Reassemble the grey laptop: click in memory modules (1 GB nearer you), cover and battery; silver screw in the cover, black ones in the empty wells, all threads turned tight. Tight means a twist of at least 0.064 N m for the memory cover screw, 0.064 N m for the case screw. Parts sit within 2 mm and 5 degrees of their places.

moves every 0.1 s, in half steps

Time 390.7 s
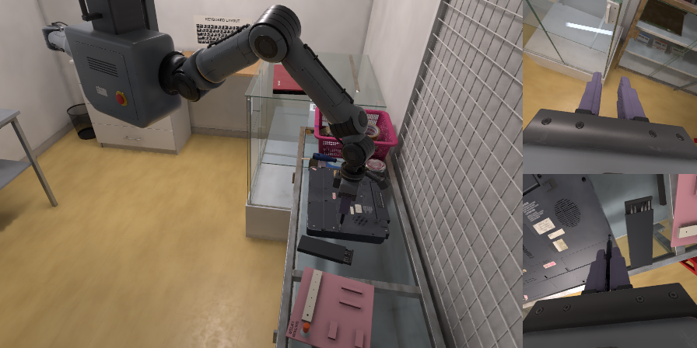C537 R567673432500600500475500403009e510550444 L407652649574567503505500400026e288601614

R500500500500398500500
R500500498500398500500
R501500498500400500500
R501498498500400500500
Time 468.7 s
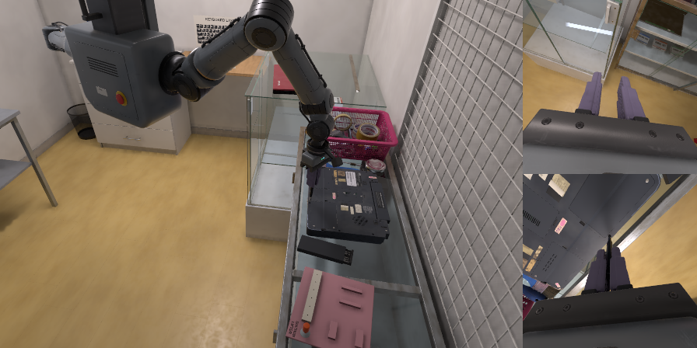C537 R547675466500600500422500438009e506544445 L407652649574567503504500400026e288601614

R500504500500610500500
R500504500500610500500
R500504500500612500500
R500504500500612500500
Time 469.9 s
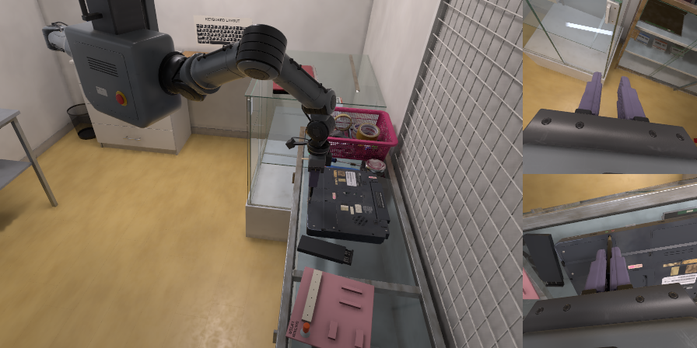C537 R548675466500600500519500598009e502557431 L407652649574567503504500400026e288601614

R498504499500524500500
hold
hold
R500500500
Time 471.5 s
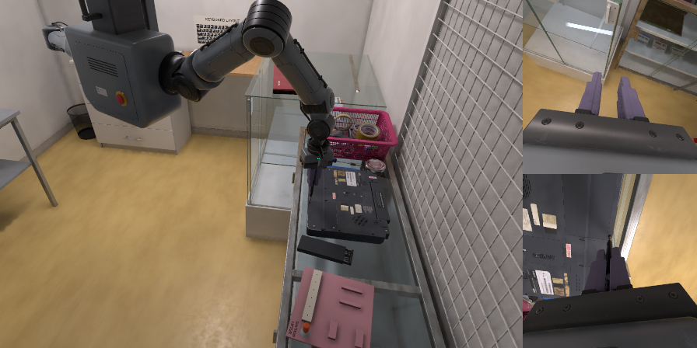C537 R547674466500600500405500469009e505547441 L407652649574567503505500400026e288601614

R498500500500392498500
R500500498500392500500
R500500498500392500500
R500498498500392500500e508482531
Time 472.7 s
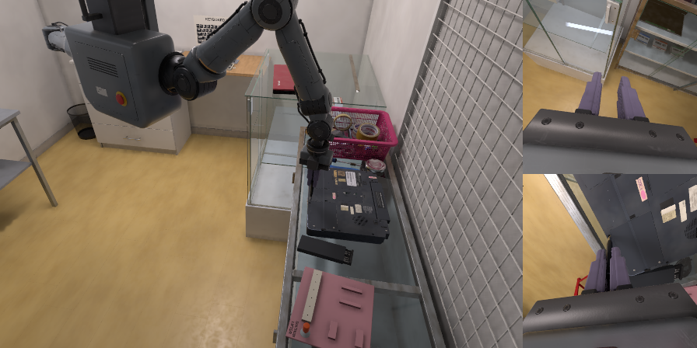C537 R547674465501600500595499469009e510537461 L407652649574567503505500400026e288601614

R500500500500390500500
R500500500500392502500
R500500500500392502500
R502498500500392500500
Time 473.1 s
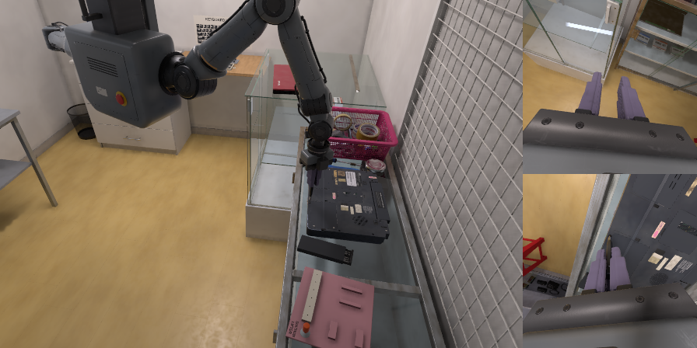C537 R547674465500600500587500550009e512536469 L407652649574567503505500400026e288601614

R502500500500400498500
R500504502500438500500
R498508500500486500500
R498506499500542500500e502504491
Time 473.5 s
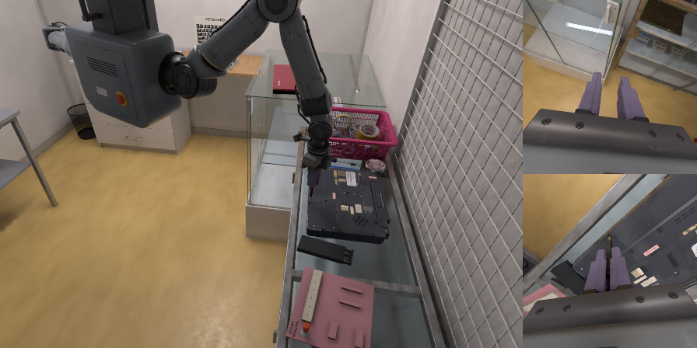C537 R548675466500600500567500574009e513537473 L407652649574567503504500400026e288601614

R498504499500588500500
R498504499500608500500
R498504499500610500500
R498504499500610500500
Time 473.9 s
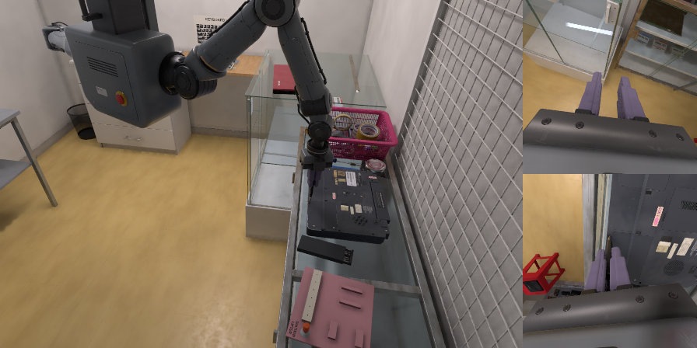C537 R547675465500600500600500505009e511537466 L407652649574567503504500400026e288601614

R498504500500612500500
R498504500500612500500
R498504500500610500500
R498504500500610500500e495510470
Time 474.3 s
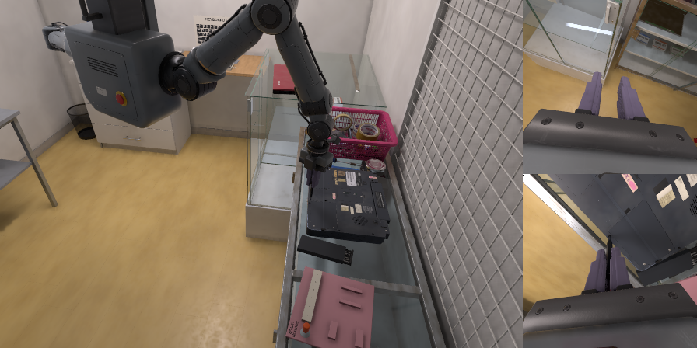C537 R547675465500600500570500429009e509539458 L407652649574567503504500400026e288601614

R498504500500612500500
R498504500500612500500
R498504500500612500500
R498504500500612500500
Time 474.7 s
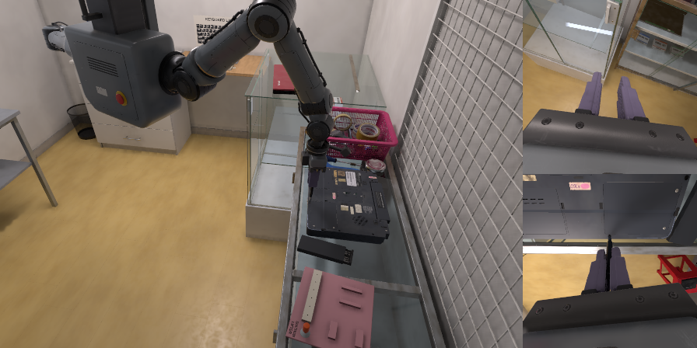C537 R547675466500600500494500400009e508541451 L407652649574567503504500400026e288600614

R498504500500612500500
R500504500500610500500
R500504500500610500500
R500504500500612500500
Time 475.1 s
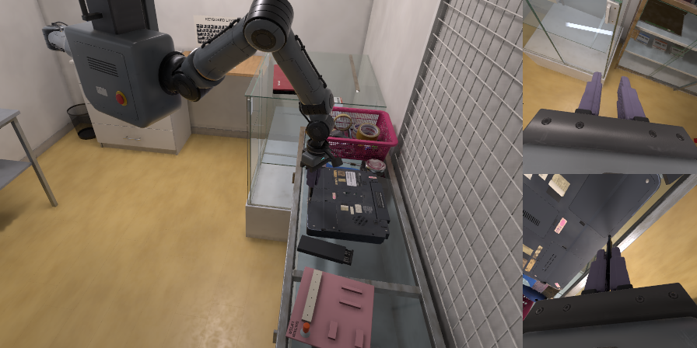C537 R547675466500600500422500438009e506545445 L407652649574567503504500400026e288600614

R500504500500612500500
R500504500500610500500e497516480
R500504500500610500500
R500504500500612500500
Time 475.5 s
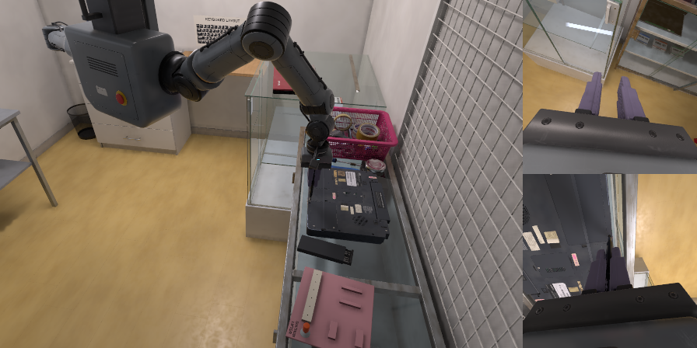C537 R547675466500600500401500516009e505548440 L407652649574567503504500400026e288600614

R502504500500612500500
R502504500500612500500
R500504498500612500500
R500504498500610500500
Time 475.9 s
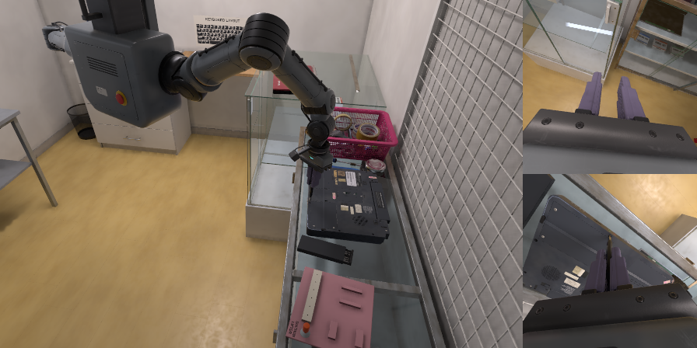C537 R548675466500600500446500584009e503553435 L407652649574567503504500400026e288600614

R500504498500610500500
R500504498500612500500
R500504498500604500500
R500504498500564500500
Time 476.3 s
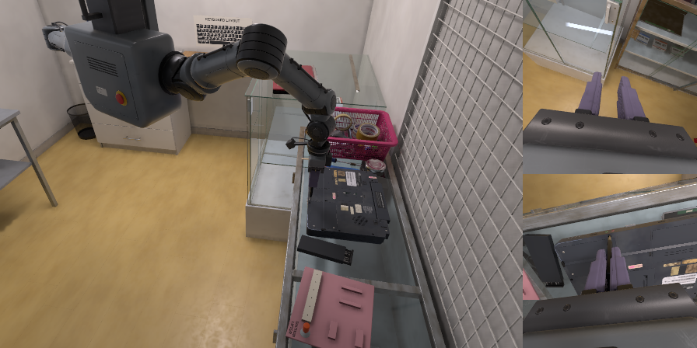C537 R548675466500600501519499598009e502557431 L407652649574567503504500400026e288600614

R500504500500524500500
hold
hold
R500500500
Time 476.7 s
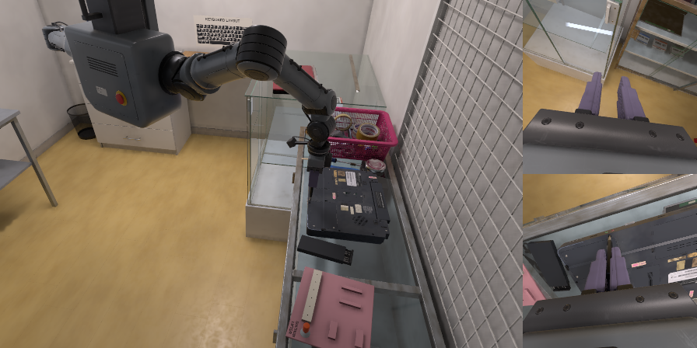C537 R548675466500600501524499597009e502557430 L407652649574567503505500400026e288600614

R500496500500494500500
R500496500500454500500
R500496502500412500500
R500498502500396500500
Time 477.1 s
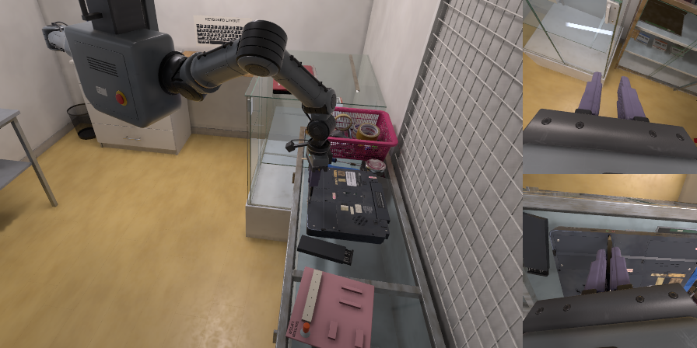C537 R548674466500600500479499598009e502555432 L407652649574567503505500400026e288600614

R500500500500392498500
R500500500500390498500
R499500502500392500500
R499500502500392500500
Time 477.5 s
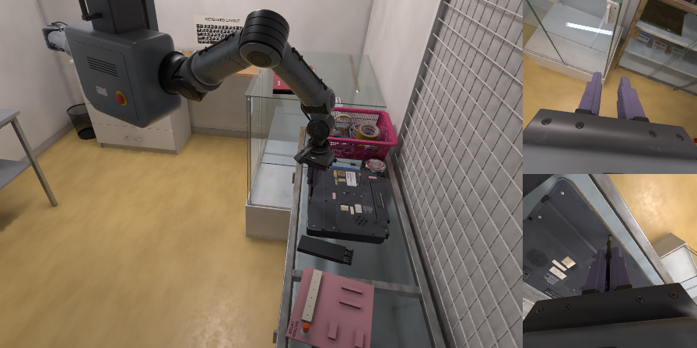C537 R548674466500600500414500550009e503551436 L407652649574567503505500400026e288600614

R498500500500392500500
R500500498500392500500
R500500500500390500500e507478529
R500500500500390500500
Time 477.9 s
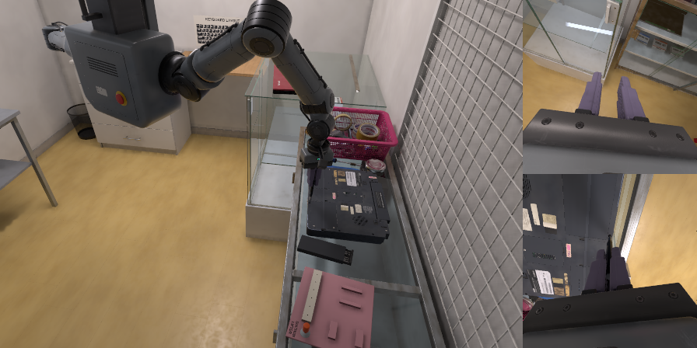C537 R547675466500600500405500469009e505547441 L407652649574567503505500400026e288600614

R500500498500392500500
R500498498500392500500
R498500500500392500500
R500500500500392500500
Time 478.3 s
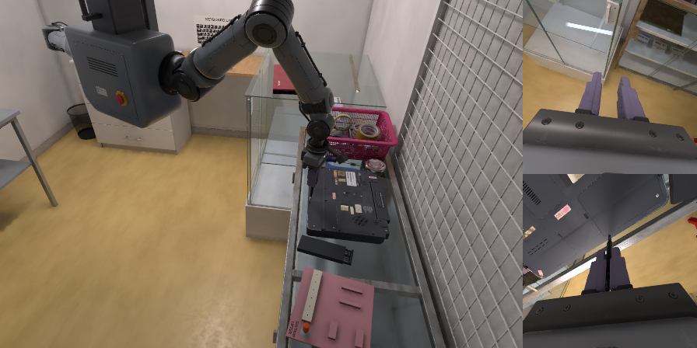C537 R547675466500600500459499409009e506543447 L407652649574567503505500400026e288601614

R500500498502392500500
R500500498502390500500
R500500498500392500500
R500500500500392500500e509484537
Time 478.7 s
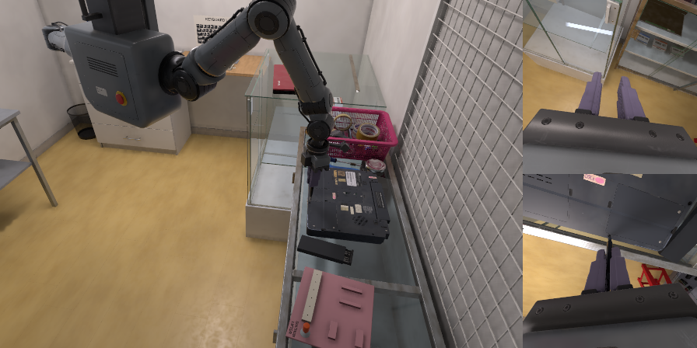C537 R547675466500600500531500405009e508540453 L407652649574567503505500400026e288601614

R500500500500392500500
R502500500500392500500
R502498500500392500500
R502498500502392500500
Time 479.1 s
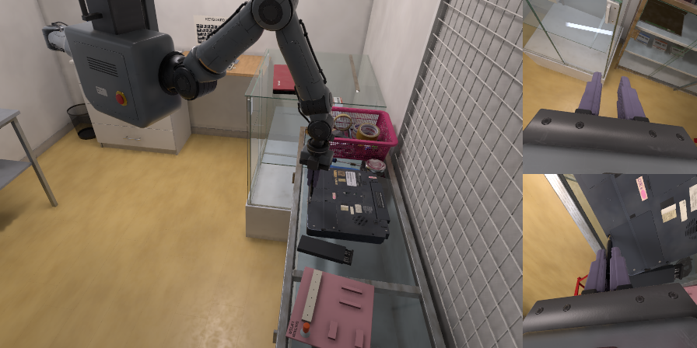C537 R547674465500600500595500469009e510538461 L407652649574567503505500400026e288601614

R500500500502392500500
R500500500500390500500
R500500500500390500500
R502500500500392500500e512496542
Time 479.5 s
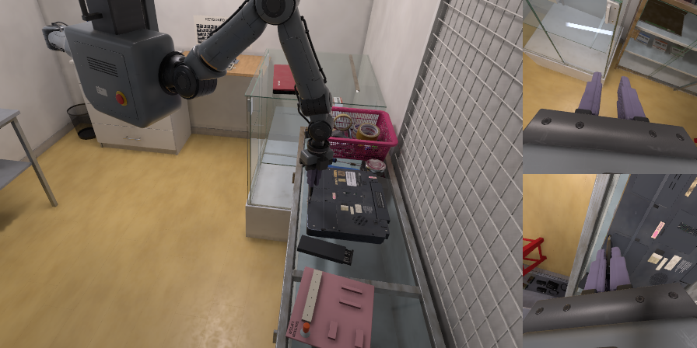C537 R547674465500600500587500550009e511536468 L407652649574567503505500400026e288601614

R502500500500400500500
R500504502500438500500
R500508500500486500500
R498506499500542500500
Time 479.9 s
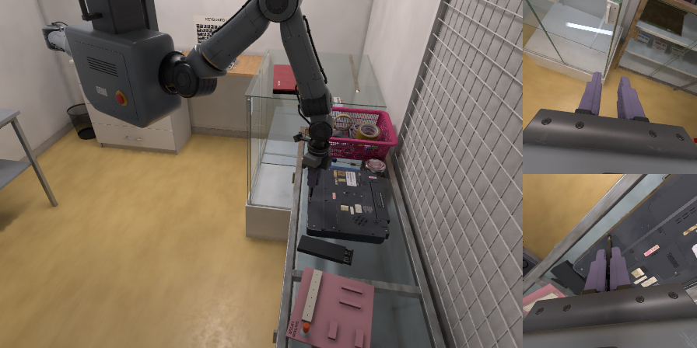C537 R548675465500600500567500574009e513537473 L407652649574567503504500400026e288600614

R498504499500588500500
R498504499500608500500
R498504500500610500500
R498504500500610500500
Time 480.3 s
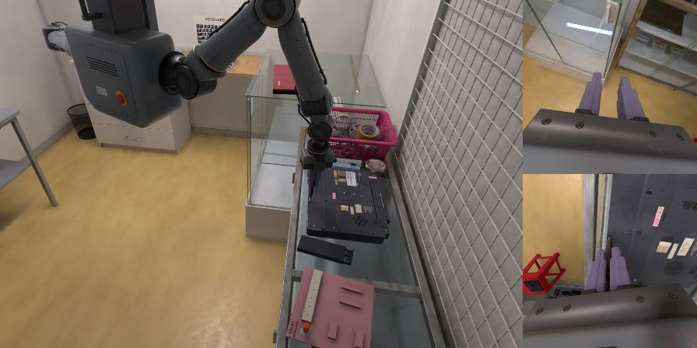C537 R547675465500600500599500515009e511537466 L407652649574567503504500400026e288600614

R498504500500612500500
R498504500500612500500e492508469
R498504500500612498500
R498504500500612498500
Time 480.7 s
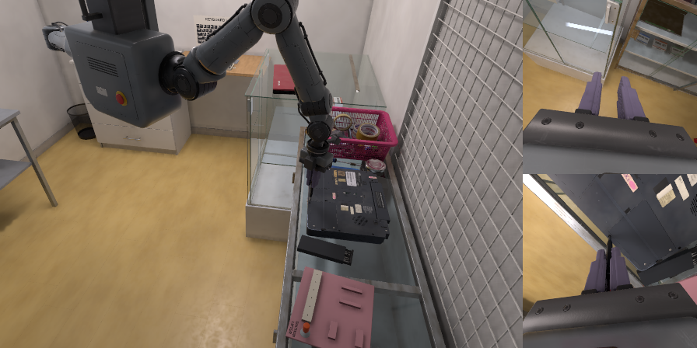C537 R547675466500600500577500436009e509539458 L407652649574567503505500400026e288601614

R498504500500610500500
R498504500500610500500
R498504500500612500500
R500504500500612500500
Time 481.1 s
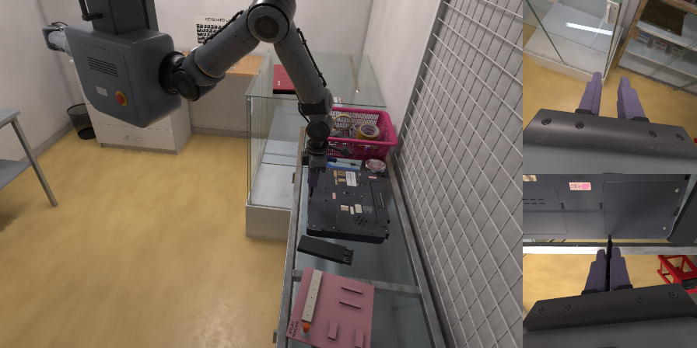C537 R547675466500600500494500400009e507541451 L407652649574567503504500400026e288600614

R500504500500610500500
R500504500500610500500
R500504500500612500500
R500504500500612500500e497516478
